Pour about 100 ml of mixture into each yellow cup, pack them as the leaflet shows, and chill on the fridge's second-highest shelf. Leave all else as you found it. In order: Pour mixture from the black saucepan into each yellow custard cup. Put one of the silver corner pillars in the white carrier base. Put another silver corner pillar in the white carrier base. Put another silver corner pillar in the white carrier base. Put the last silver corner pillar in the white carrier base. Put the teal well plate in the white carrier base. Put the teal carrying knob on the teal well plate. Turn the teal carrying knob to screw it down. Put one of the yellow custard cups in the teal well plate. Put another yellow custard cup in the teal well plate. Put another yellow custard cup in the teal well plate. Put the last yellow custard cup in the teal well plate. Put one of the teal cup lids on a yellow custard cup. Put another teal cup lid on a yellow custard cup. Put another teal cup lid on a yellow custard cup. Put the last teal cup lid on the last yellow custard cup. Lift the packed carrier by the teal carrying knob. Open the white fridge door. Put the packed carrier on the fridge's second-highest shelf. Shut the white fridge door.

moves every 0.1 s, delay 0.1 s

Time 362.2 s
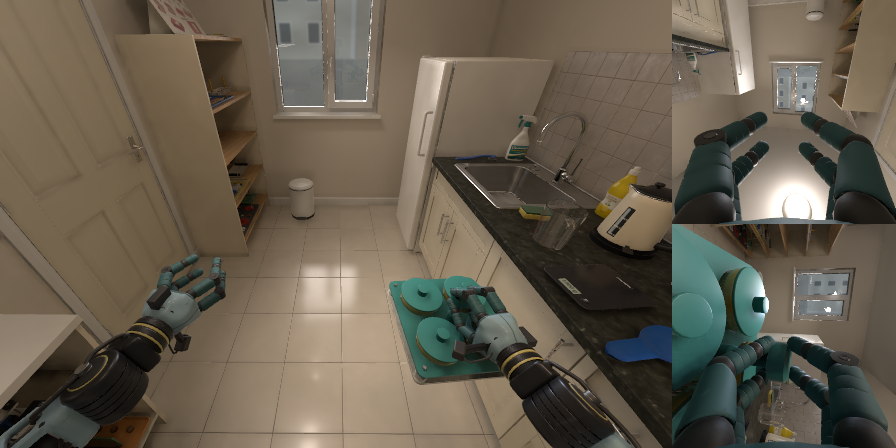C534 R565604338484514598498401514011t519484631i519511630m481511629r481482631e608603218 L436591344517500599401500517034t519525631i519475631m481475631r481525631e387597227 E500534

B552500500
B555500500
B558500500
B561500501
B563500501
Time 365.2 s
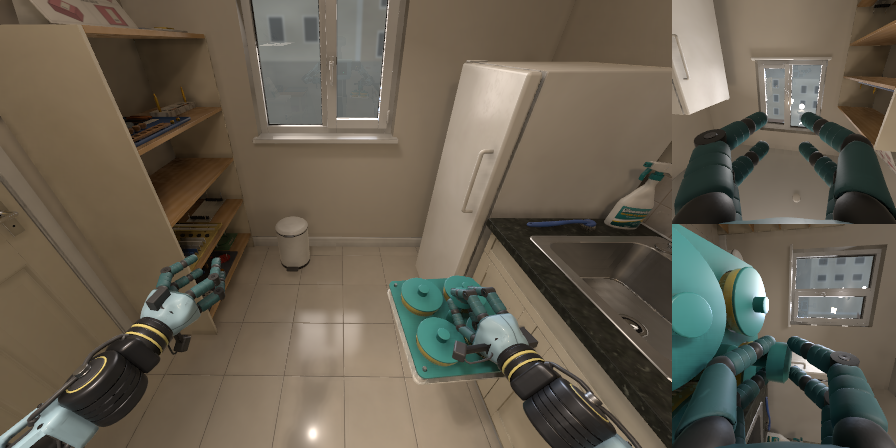C534 R565604337484514598498401514011t519484631i519511630m481511629r481482631e608603214 L436591343517500599401500517034t519525631i519475631m481475631r481525631e387597223 E500534

B523500500
B518500500
B514500500
B509500500
hold
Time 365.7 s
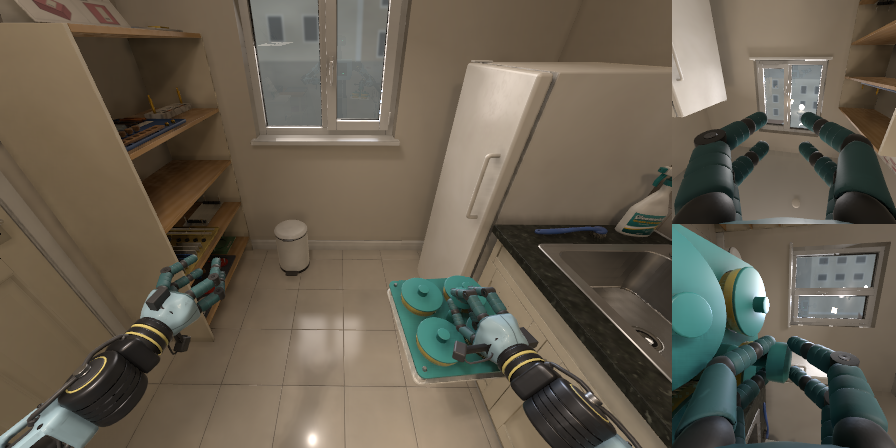C534 R565604337484514598498401514011t519484631i519511630m481511629r481482631e608603215 L436591343517500599401500517034t519525631i519475631m481475631r481525631e387597223 E500534

hold
hold
hold
hold
B501500500
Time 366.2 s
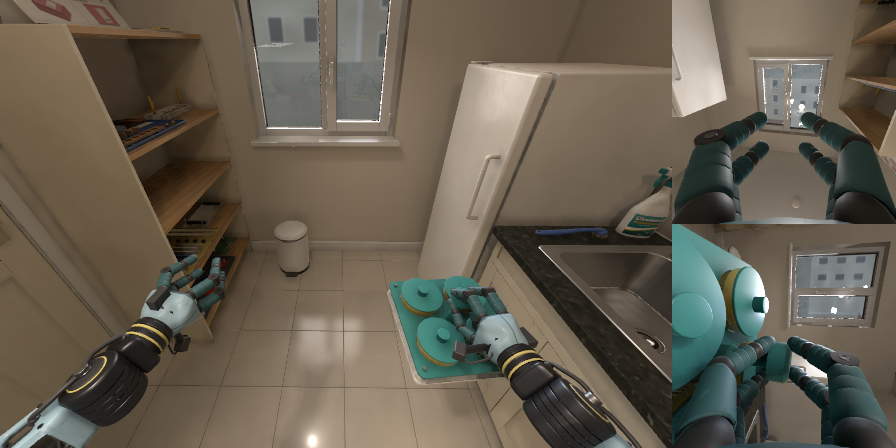C534 R565604338484514598498401513011t519484631i519511630m481511629r481482631e608603215 L436591344517500599401500517034t519525631i519475631m481475631r481525631e387597224 E500534

B508500500
B520500500
B533500500
B544500500
B553500500
